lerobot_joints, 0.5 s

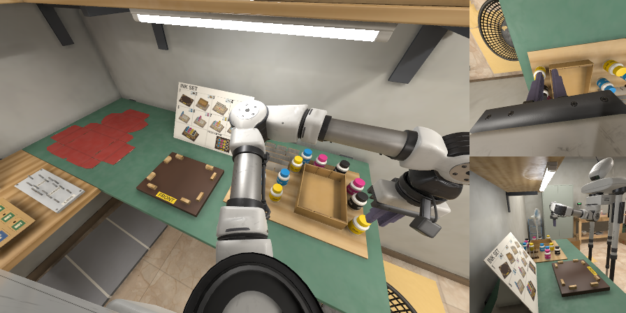R joints -16 101 76 121 73 96 76, 510 -286 208, 0 1 -100, 7 100 1, 17. Torso joints 630. Base. Head 14 46. Camera 248 19 623, 68 17 -72, 24 -97 0
{"j1.pos": -15.8, "j2.pos": 100.8, "j3.pos": 76.3, "j4.pos": 121.5, "j5.pos": 73.2, "j6.pos": 96.0, "j7.pos": 76.4, "grip.pos": 16, "t1.pos": 629.7, "forward.pos": 0.0, "left.pos": 0.0, "turn_left.pos": 0.0, "pan.pos": 13.8, "tilt.pos": 45.8}

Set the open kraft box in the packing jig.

{"j1.pos": -27.5, "j2.pos": 95.6, "j3.pos": 80.9, "j4.pos": 116.5, "j5.pos": 81.0, "j6.pos": 95.9, "j7.pos": 96.7, "grip.pos": 16, "t1.pos": 629.6, "forward.pos": 0.0, "left.pos": 0.1, "turn_left.pos": 0.0, "pan.pos": 13.8, "tilt.pos": 45.8}
